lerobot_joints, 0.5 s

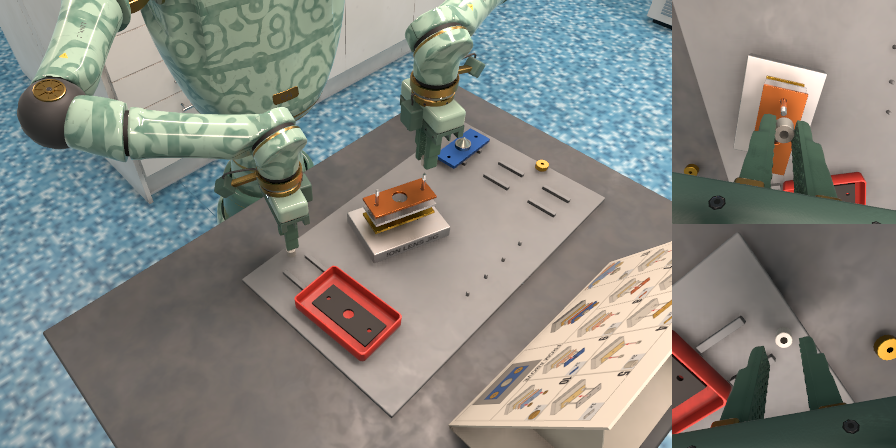R joints 87 40 -97 104 108 -94 13, 454 -173 939, 0 1 -100, -99 16 0, 27. L joints 95 16 -89 80 125 -111 1, 519 60 1045, 1 1 -100, 99 -15 0, 15. Torso joints 370. Base. Camera 1038 -434 1668, -57 35 -74, 54 84 -2
{"right_j1.pos": 86.6, "right_j2.pos": 39.5, "right_j3.pos": -97.4, "right_j4.pos": 103.5, "right_j5.pos": 108.3, "right_j6.pos": -94.1, "right_j7.pos": 13.1, "right_grip.pos": 24, "left_j1.pos": 95.1, "left_j2.pos": 16.4, "left_j3.pos": -88.9, "left_j4.pos": 79.7, "left_j5.pos": 125.0, "left_j6.pos": -111.4, "left_j7.pos": 0.9, "left_grip.pos": 14, "t1.pos": 370.4, "forward.pos": 0.0, "left.pos": 0.0, "turn_left.pos": 0.0}

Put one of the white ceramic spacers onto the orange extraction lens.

{"right_j1.pos": 86.6, "right_j2.pos": 39.5, "right_j3.pos": -97.4, "right_j4.pos": 103.5, "right_j5.pos": 108.3, "right_j6.pos": -94.1, "right_j7.pos": 13.0, "right_grip.pos": 24, "left_j1.pos": 91.7, "left_j2.pos": 16.5, "left_j3.pos": -88.9, "left_j4.pos": 79.7, "left_j5.pos": 120.8, "left_j6.pos": -108.6, "left_j7.pos": -0.7, "left_grip.pos": 10, "t1.pos": 370.3, "forward.pos": 0.1, "left.pos": -0.1, "turn_left.pos": 0.0}
